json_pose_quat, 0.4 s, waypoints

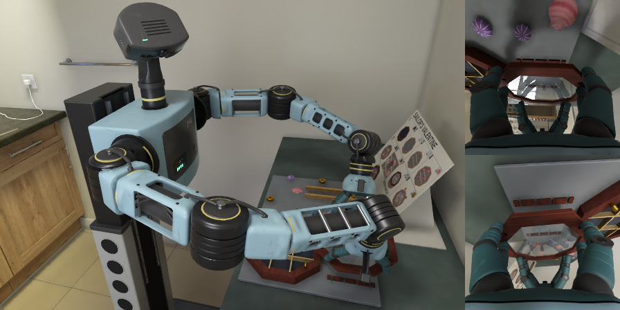R 582 -78 83, -5 48 -88, -100 2 6, 112, tips 18 -66 131, 19 66 131, -19 66 131, -19 -66 131. L 581 51 84, -3 -42 -91, 100 -1 -4, 112, tips 19 66 131, 19 -67 130, -19 -66 131, -19 66 131. Base. Camera 479 -728 662, -26 86 -44, 96 27 -4
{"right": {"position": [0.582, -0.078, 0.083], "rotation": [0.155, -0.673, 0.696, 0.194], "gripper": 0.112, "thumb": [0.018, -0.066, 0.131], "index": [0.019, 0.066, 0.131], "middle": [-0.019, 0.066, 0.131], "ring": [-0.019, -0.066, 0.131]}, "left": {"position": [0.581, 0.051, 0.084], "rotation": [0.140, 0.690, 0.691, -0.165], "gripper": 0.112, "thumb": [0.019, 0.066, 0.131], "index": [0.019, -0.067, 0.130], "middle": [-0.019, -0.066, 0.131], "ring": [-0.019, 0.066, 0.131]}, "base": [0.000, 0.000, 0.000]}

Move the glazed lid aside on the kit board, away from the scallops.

{"right": {"position": [0.601, -0.113, 0.075], "rotation": [0.150, -0.679, 0.691, 0.198], "gripper": 0.101, "thumb": [0.017, -0.061, 0.133]}, "left": {"position": [0.602, 0.012, 0.077], "rotation": [0.142, 0.686, 0.693, -0.168], "gripper": 0.102, "thumb": [0.018, 0.062, 0.133], "index": [0.019, -0.051, 0.135]}}
